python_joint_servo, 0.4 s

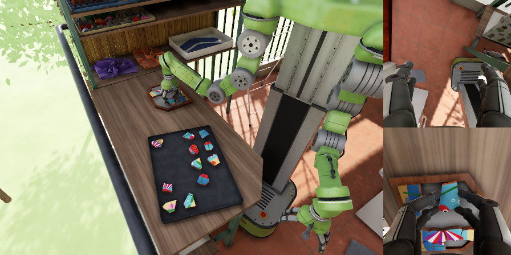R joints 75 5 25 85 114 155 60, 193 -605 42, 0 0 -100, 94 -34 0, 29, tips 18 -18 146, 18 28 146, -18 23 146, -18 -24 146. L joints 16 -28 56 84 58 -146 132, 396 290 39, 0 0 -100, 0 -100 0, 126, tips 18 74 147, 18 -74 147, -18 -74 147, -18 74 147. Torso joints 685. Base. Camera 875 202 872, -51 -48 -72, -68 73 -1
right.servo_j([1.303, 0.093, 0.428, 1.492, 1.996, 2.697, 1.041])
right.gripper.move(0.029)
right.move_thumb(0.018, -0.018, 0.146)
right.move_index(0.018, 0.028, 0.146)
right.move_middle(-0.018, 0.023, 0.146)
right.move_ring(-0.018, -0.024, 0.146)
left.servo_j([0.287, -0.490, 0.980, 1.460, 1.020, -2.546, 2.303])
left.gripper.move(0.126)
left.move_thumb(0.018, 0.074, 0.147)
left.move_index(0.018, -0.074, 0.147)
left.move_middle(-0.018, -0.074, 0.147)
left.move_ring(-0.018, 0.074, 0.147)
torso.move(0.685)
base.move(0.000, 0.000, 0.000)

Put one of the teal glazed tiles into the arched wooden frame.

right.servo_j([1.309, 0.104, 0.405, 1.503, 1.995, 2.697, 1.123])
right.gripper.move(0.014)
right.move_thumb(0.018, -0.009, 0.143)
right.move_index(0.018, 0.013, 0.142)
right.move_middle(-0.018, 0.018, 0.144)
right.move_ring(-0.018, -0.015, 0.143)
